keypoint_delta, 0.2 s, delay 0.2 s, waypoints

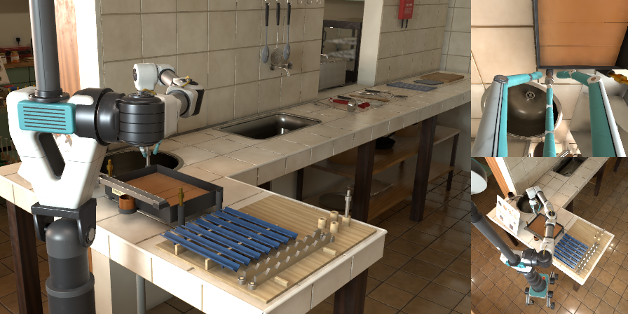R -312 606 1909, 1 100 1, -95 1 -31, 36, tips 0 -25 199, 21 12 200, -21 12 199. Base. Camera 743, 1 31 95, 100 -2 0

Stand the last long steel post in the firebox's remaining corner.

R526455488504499501495499498t500501500i499500500m501499500 B501500500
